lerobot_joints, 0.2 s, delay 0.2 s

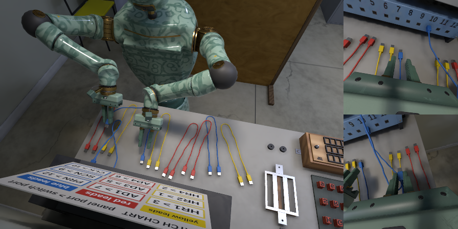R joints 139 27 -125 128 89 -75 -51, 511 -113 93, 57 -1 -82, -3 -100 -1, 14. L joints 123 19 -122 119 66 -86 -40, 572 65 54, 76 -2 -64, -3 -100 0, 27. Torso joints 214. Base. Camera 905 270 805, -55 -14 -82, -22 97 -2
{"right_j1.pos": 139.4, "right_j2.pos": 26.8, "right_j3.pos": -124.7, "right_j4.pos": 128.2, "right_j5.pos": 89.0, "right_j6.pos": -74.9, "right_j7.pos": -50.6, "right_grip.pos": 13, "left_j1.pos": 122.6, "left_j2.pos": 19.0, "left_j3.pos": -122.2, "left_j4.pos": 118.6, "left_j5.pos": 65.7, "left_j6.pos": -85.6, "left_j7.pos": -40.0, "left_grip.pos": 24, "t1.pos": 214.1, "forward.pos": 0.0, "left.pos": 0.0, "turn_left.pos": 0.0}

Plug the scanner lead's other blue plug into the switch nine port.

{"right_j1.pos": 139.5, "right_j2.pos": 26.8, "right_j3.pos": -124.7, "right_j4.pos": 128.2, "right_j5.pos": 89.1, "right_j6.pos": -74.9, "right_j7.pos": -50.6, "right_grip.pos": 0, "left_j1.pos": 118.9, "left_j2.pos": 13.4, "left_j3.pos": -122.8, "left_j4.pos": 110.9, "left_j5.pos": 68.9, "left_j6.pos": -89.1, "left_j7.pos": -34.6, "left_grip.pos": 22, "t1.pos": 214.1, "forward.pos": 0.2, "left.pos": -0.1, "turn_left.pos": 0.0}
